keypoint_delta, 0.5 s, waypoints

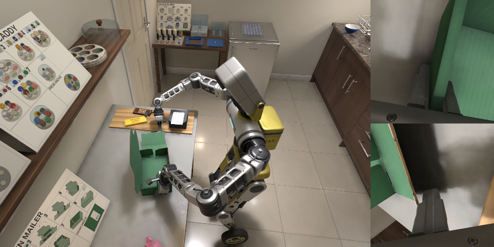R -162 1114 1019, 9 77 -64, -11 64 76, 0. L -153 1135 618, -38 93 -2, -16 -4 99, 9. Base. Camera 1156, 0 71 71, 100 0 0

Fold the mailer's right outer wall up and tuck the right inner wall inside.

R481460466507466460495535541 L500502512498499482495496498 B500500500
